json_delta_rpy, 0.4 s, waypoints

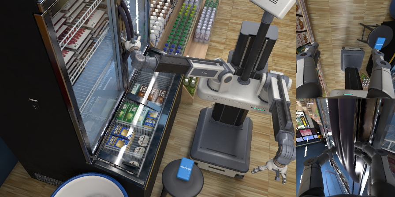R 184 -756 1256, -85 -53 6, 53 -85 0, 44, tips 0 -31 145, 12 30 146, -12 30 146. L 683 169 929, 0 0 -100, 0 -100 0, 126, tips 0 75 145, 12 -74 147, -12 -74 147. Camera 1449 -236 2251, -62 -19 -76, -30 95 0

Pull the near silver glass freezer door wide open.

{"right": {"position": {"x": -2.5, "y": -3.1, "z": -0.3}, "rotation": {"roll": 0.1, "pitch": -0.2, "yaw": 0.8}, "grip": 0.17, "thumb": {"thumb_x": 0.0, "thumb_y": 10.0, "thumb_z": 0.0}, "index": {"index_x": 0.0, "index_y": -10.0, "index_z": 0.0}, "middle": {"middle_x": 0.0, "middle_y": -10.0, "middle_z": 0.0}}, "left": {"position": {"x": 0.2, "y": 0.1, "z": -0.2}}}
